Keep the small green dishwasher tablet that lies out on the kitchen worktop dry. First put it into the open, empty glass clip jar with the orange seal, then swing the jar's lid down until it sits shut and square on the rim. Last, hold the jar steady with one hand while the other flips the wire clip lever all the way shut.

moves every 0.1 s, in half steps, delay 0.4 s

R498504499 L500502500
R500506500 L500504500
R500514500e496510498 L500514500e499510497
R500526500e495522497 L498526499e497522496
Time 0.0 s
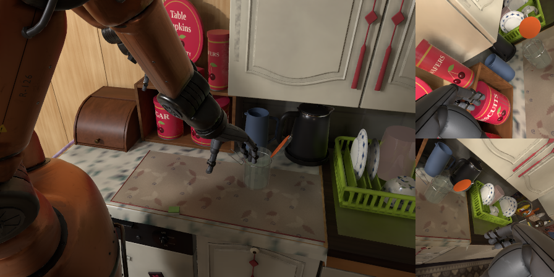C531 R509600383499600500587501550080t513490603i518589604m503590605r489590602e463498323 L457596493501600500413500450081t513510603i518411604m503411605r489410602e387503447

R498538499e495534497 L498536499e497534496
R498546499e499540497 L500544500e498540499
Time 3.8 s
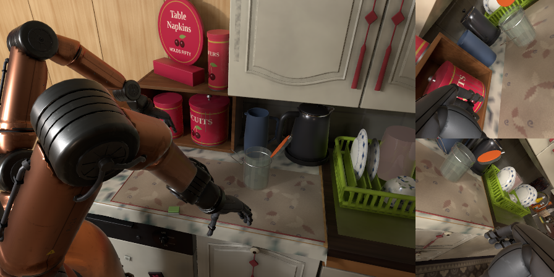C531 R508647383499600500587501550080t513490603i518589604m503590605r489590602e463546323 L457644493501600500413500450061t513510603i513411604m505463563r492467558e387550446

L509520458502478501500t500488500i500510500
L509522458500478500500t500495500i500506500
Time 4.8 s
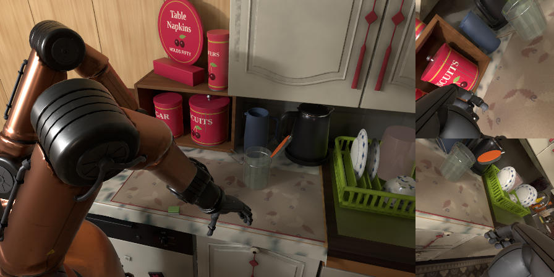C531 R509647383499600500587501550080t513490603i518589604m503590605r489590602e463546323 L461654470500600500440500420026t513487604i513435605m505463562r492466555e414546422

L516532434500466500500
L516532434500466500500
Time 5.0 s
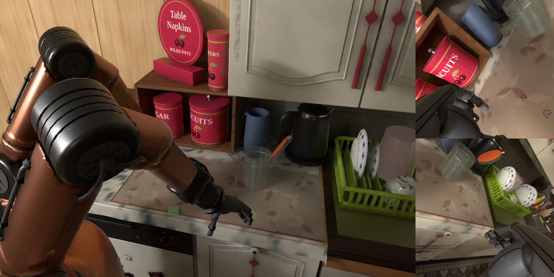C531 R509647383499600499587501550080t513490603i518589604m503590605r489590602e463546323 L463658463500600500451500413028t513489605i513433605m505464563r492467555e423548411

L515532436500466500500
L514532438500468500500
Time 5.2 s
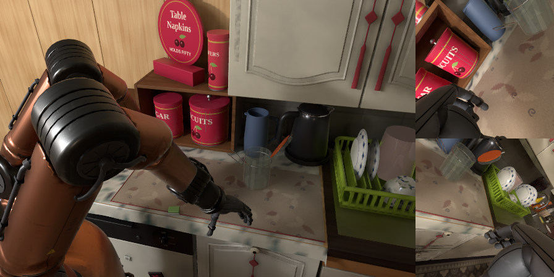C531 R509647383499600499587501550080t513490603i518589604m503590605r489590602e463546323 L465662454500600500466500406030t513490604i513432605m505463563r492467556e433555391

L510526451500474500500
L506518468500482500500
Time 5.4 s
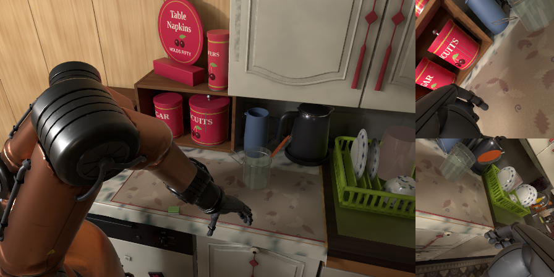C531 R509647383499600499587501550080t513490603i518589604m503590605r489590602e463546323 L466664449500600500475500403030t513490604i513432605m505463563r492467556e436559384

L503510484
hold
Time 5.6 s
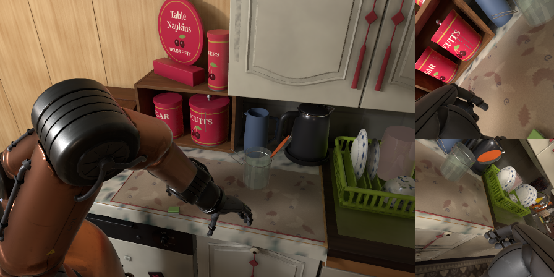C531 R509647383499600500587501550080t513490603i518589604m503590605r489590602e463546323 L468668442500600500488500401030t513490604i513432605m505463563r492467556e439569368

hold
hold
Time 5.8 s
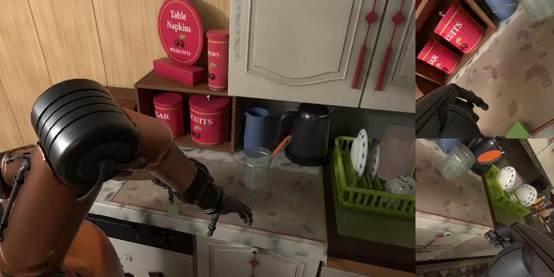C531 R509647383499600500587501550080t513490603i518589604m503590605r489590602e463546323 L469670438500600500497500400030t513490604i513432605m505463563r492467556e439579357

hold
L498504499
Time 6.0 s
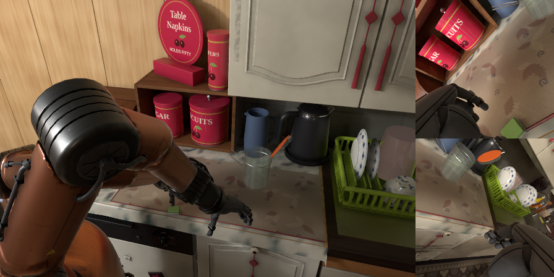C531 R509647383499600500587501550080t513490603i518589604m503590605r489590602e463546323 L469670436500600500499500400030t513490604i513432605m505463563r492467556e438583354

L498506499
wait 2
L497524496
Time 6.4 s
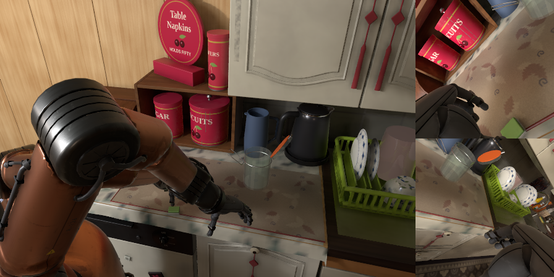C531 R509647383499600500587501550080t513490603i518589604m503590605r489590602e463546323 L469671436500600500499500400030t513490604i513432605m505463563r492467556e438583354

L495544491499498502500
L497548492
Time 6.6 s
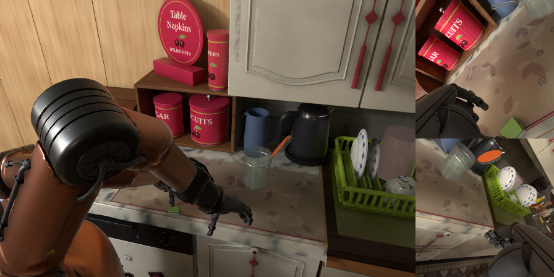C531 R509647383499600500587501550080t513490603i518589604m503590605r489590602e463546323 L469671436500600500499500400030t513490604i513432605m505463563r492467556e438583354

L499542493500500500500
L499534497
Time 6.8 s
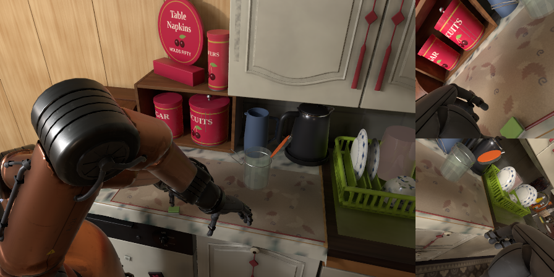C531 R509647383499600500587501550080t513490603i518589604m503590605r489590602e463546323 L469671436500600500499500400030t513490604i513432605m505463563r492467556e438583354

L498526499
L500516500
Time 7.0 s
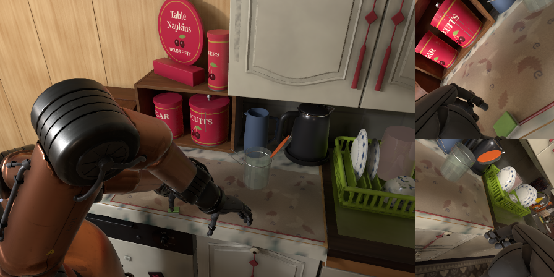C531 R509647383499600500587501550080t513490603i518589604m503590605r489590602e463546323 L468678435499600500500500400030t513490604i513432605m505463563r492467556e441587354

hold
hold
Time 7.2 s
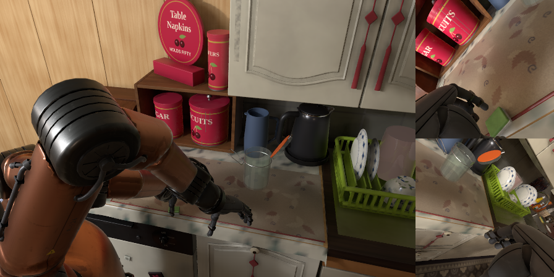C531 R509647383499600500587501550080t513490603i518589604m503590605r489590602e463546323 L468681434500600500500500400030t513490604i513432605m505463563r492467556e441588354

hold
R509508518509502504500 Lt500487500i500512500
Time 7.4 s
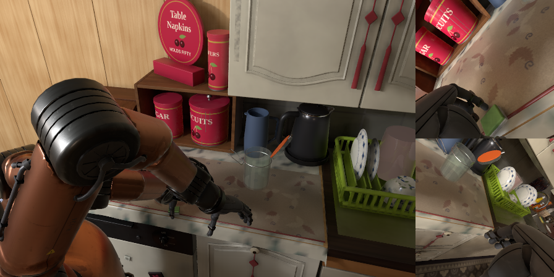C531 R509647383499600500587501550080t513490603i518589604m503590605r489590602e463546323 L468683434500600500500500400030t513490604i513432605m505463563r492467556e442589355

R520512536521504508500 L500498500
R531518548528506511500 L505478504500502500500t500488500i500512500
R534518554531508510500 L514454509502508501500t500499500i500503500
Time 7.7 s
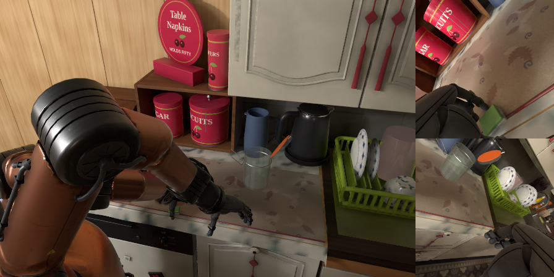C531 R509647383499600500587501550080t513490603i518589604m503590605r489590602e463546323 L468683434500600500500500400030t513490604i513432605m505463563r492467556e443589355

R535518556532508511500 L535442519504518502500t500495499i500507498m500500498r500500499
R534520558534506512500 L558442532504528502500t501490497i501512496m500500497r500500497
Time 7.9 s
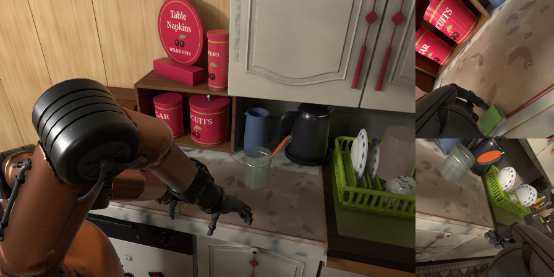C531 R509647385498600502587501549080t513490603i518589604m503590605r489590602e464546324 L468683434500600500500500400027t513488604i513434606m505463563r492467556e443589355

R534522558534506512500 L568444539504534502500t501486496i502513496
R534520558534508512500 L572444540505534503500m500500497
